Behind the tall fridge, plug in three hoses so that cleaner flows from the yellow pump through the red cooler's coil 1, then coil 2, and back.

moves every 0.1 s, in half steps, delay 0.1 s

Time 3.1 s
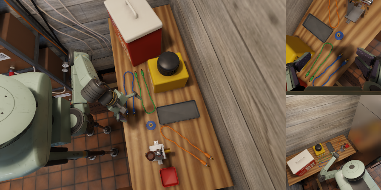C570 R470678295545589493437527427120e396664365

hold
B499498503
B496491510
B491483520
B487475529
B485468536
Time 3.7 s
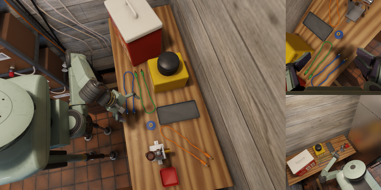C570 R467678295545589495440527425120e391664363

B483464541
B483463543
B483463543
B484466540
B486471534
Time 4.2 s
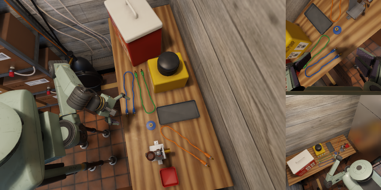C570 R457678293546589502452527416120e372664348

B489477527
B493485517
B497494508
hold
hold
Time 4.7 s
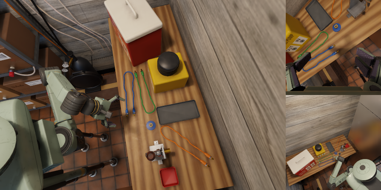C570 R452678291545589506459527413120e362664339

hold
hold
hold
R505508515496488497460
R512514532491476495460
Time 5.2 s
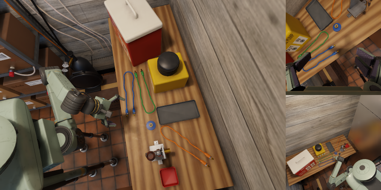C570 R453678292546589506459527413120e362664339

R516520550486460494460
R519524560483448488460
R521526565484442486460
R519526566486442485460
R521526570487440482460
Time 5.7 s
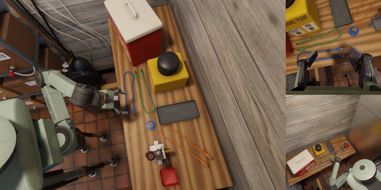C570 R458684307549586514503515401087e355667337

R522526567488440481460
R522526567491438482460
R523526569493436481466
R523524569495438480500
R524526571496438479500e524478504
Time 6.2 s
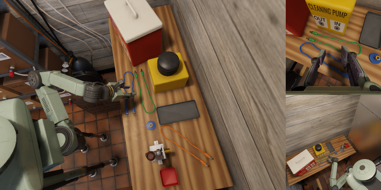C570 R464692326549580535558500419042e351663334

R526526570499440480500
R527526572501438479500e551482513
R527524572504438480500e565510528
R528526571505438479500e575514530
R527526569508440480500e578502522
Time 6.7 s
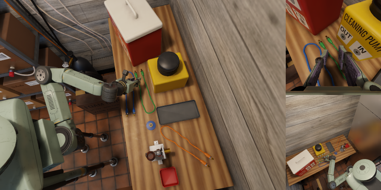C570 R471699346535572560592485464030e362661338

R526526565513440480500
R523526556513440482500
R520526546514442484500
R512522530513454487500e576492500
R507514514509468491500e554488496
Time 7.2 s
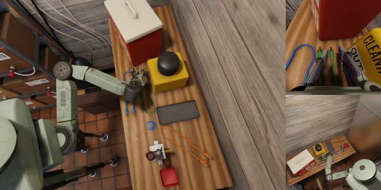C570 R477707361508561579594470514030e385661342

R503506505504482496500
R501502502502494499500
R500500500
hold
R500504500
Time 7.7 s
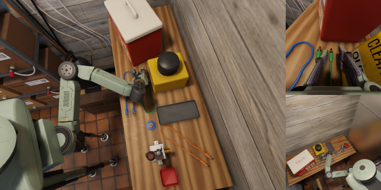C570 R478708363500558581591467523030e393660342

R501522502
R502538504
R502534504
R501522502
R500512500
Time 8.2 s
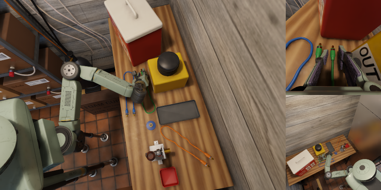C570 R478715363500558581591467523030e394663343

R500508500
hold
hold
R500506500500500500470
hold
hold
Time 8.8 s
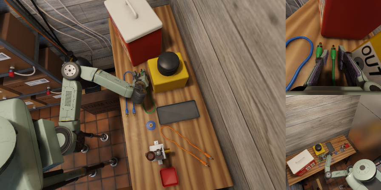C570 R478715363500557582591467523028e394664343

hold
hold
hold
hold
hold
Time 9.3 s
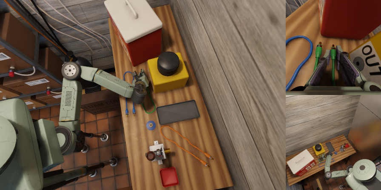C570 R478716363501558582591466523016e394664343

hold
hold
hold
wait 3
R495478498498508501500
R489452496499514503500
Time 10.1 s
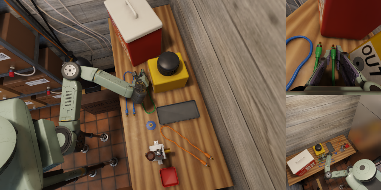C570 R478716363501558582591466523015e394664343

R480424496499524503500
R476410496500534504500
R473414495500540509500e404494487
R473420495500540509500e408516490
R473430500500540509500
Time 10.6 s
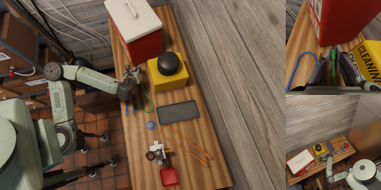C570 R473697362519559579596471499015e375657340

R472436498499540512500
R472440498500540513500
R470442499502542513500
R466444503502542513500
R457446512501540515500
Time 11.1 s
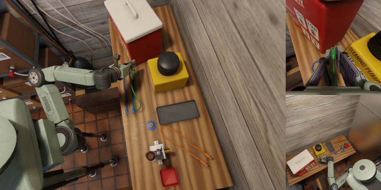C570 R465679361541562567591481462015e353660334

R443454528502536517500
R431464545500530518500
R424486562497518517500e455516477
R424512571496506515500e463512478
R430536570496504511500e468528485
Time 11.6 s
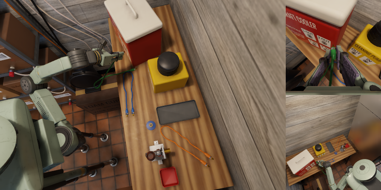C570 R449668371549569553578493437016e338666328

R434552570496508511500
R445566561497516508500
R453580554498524505500
R466588553503532501500
R477590554505534497500
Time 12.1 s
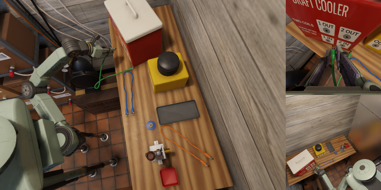C570 R432683389550575545569497428016e331680326

R498582555511534490500
R513566554514530484500
R520544541516522483500
R520524528513514485500
R513508513507506492500
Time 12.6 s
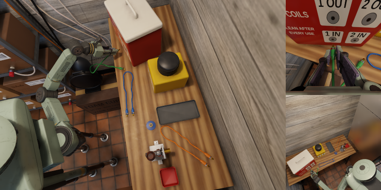C570 R432703402568564534546499411016e332704326

hold
R500500500
R500500500500500500500
hold
R508500503500504500500
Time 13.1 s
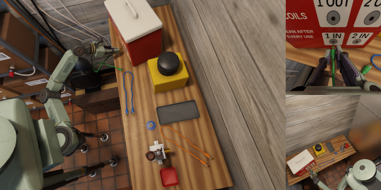C570 R434704404572561534543500410016e333707326

R514498506500506500500
R515500508
R510500506
R510500506
R512500505
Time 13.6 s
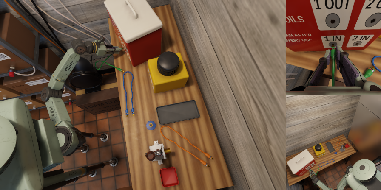C570 R437704406573561532541500409016e335707328

R508500503
hold
hold
R515500504501502497500
R525500505503502496500
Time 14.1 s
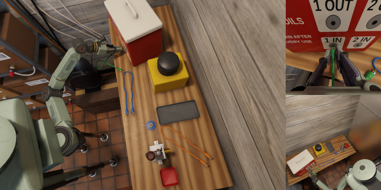C570 R438704406572561532541500409016e336706329

R532502506504502494500
R537502506503502492500
hold
R533502504
R529500504501502497500
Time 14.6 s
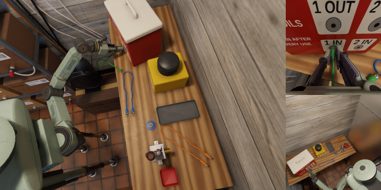C570 R440704407573560532541500409015e338707330

R526500503500502500500
R512500501502502499500
R496500497
R494500496501502497500
hold
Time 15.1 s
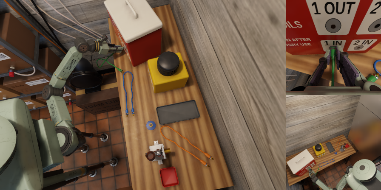C570 R440704407572561533541500409016e338706330

R498500496
hold
R500500500500500500500 B500500500
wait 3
R500500500500500500515
hold
hold
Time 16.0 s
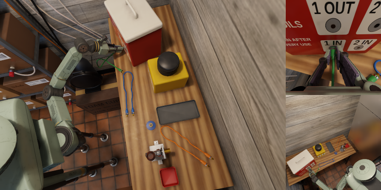C570 R440704407573560533541500409018e338706330

hold
hold
hold
R497498499
R488486493497506499500
R477470485497512499500
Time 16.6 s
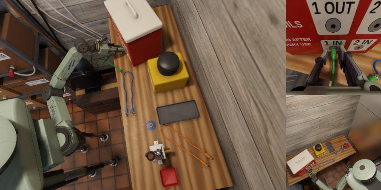C570 R440704407573560533541500409031e338706330

R477462476495520498500
R487460469490528498500
R502470468490534498500
R514480469490538498500
R513486471490538498500
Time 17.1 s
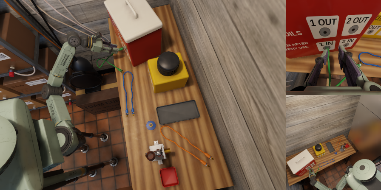C570 R436695401579561513520494402031e339703332

R510486471490538498500
R505488469490536498500
R499492467489536501500
R497500466489536501500
R498510465489536501500
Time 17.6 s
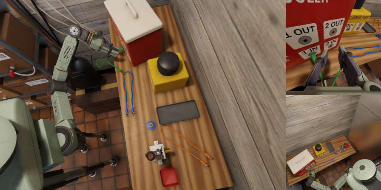C570 R438692392578559479485484402031e349699338

R499526462487536504500
R502540459483536506500e533502513
R503552461484534508500e521494507
R503560465488532508500e517488507
R502556472492528506500e518486509
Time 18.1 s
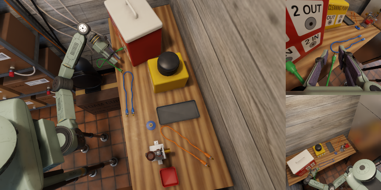C570 R438700382563557447455471415031e357698341

R503546483496522504500e518484509
R501528493499514503500e510490502
hold
hold
R499514498
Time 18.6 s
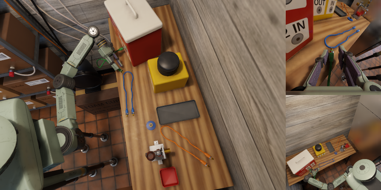C570 R438710377551556435442466426031e360696343

R499530498
R500530500500498500500
R500520500
R500510500
R500504500
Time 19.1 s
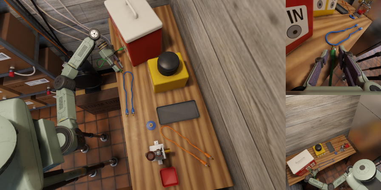C570 R438715377551556435443466425031e359699342

R500504500500500500470
hold
hold
hold
hold
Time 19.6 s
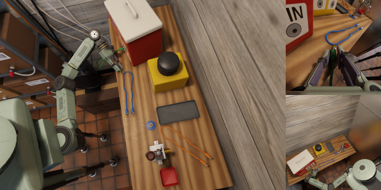C570 R438716377552556435443467425018e359699342

hold
hold
hold
hold
hold
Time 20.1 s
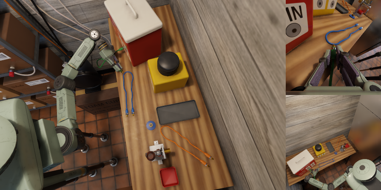C570 R438716377552556435443466425016e359699342

R507480496502496499500
R516462492504490500500
R528458484508480498500
R539464476511472495500
R543476474513468494500
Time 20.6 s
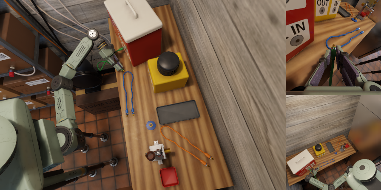C570 R442710375557558442449469420016e355698341

R545486473514464493500
R546490471515464495500
R545492469514466497500
R546494466513464500500
R545492464513464500500
